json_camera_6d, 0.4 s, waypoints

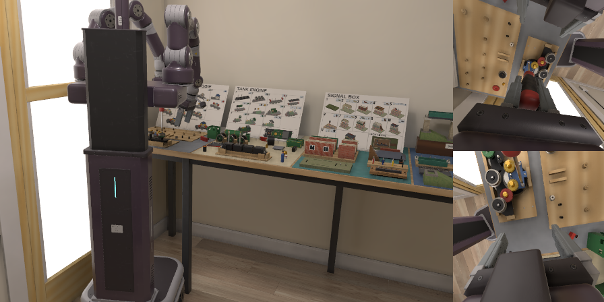R -222 -148 2046, -31 88 36, 37 -23 90, 94. L -332 -254 2070, -4 97 25, -27 23 -93, 30. Base. Camera 507, 3 -97 -26
{"right": {"position": [-0.222, -0.148, 2.046], "rotation": [-0.876, -0.409, 0.257, 0.373, -0.233, 0.898], "gripper": 0.094}, "left": {"position": [-0.332, -0.254, 2.070], "rotation": [0.961, 0.105, -0.256, -0.274, 0.229, -0.934], "gripper": 0.030}, "base": [0.000, 0.000, 0.000]}

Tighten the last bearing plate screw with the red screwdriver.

{"right": {"position": [-0.222, -0.148, 2.046], "rotation": [-0.875, -0.409, 0.257, 0.373, -0.233, 0.898], "gripper": 0.094}, "left": {"position": [-0.332, -0.250, 2.071], "rotation": [0.965, 0.104, -0.240, -0.258, 0.232, -0.938], "gripper": 0.021}, "base": [0.000, 0.000, 0.000]}
